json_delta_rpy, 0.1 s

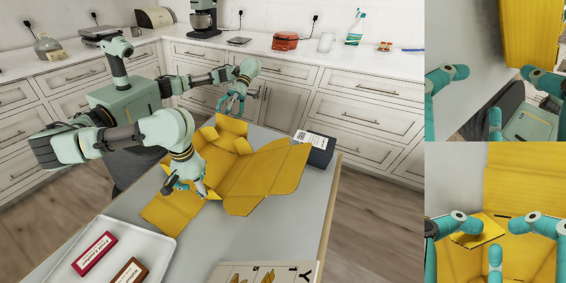R 581 -214 78, 10 13 -99, -91 42 -4, 32, tips 0 -24 133, 22 13 132, -21 12 132. L 471 172 96, -7 -76 -64, 37 -62 69, 70, tips 0 43 145, 37 -22 146, -38 -22 145. Base. Camera 812 -484 555, -41 64 -64, 84 54 -1

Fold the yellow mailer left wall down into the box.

{"right": {"position": {"x": 0.7, "y": 1.6, "z": -5.5}, "grip": 0.18, "thumb": {"thumb_x": 0.0, "thumb_y": 0.9, "thumb_z": 0.0}, "middle": {"middle_x": 1.0, "middle_y": -0.5, "middle_z": 0.0}}}
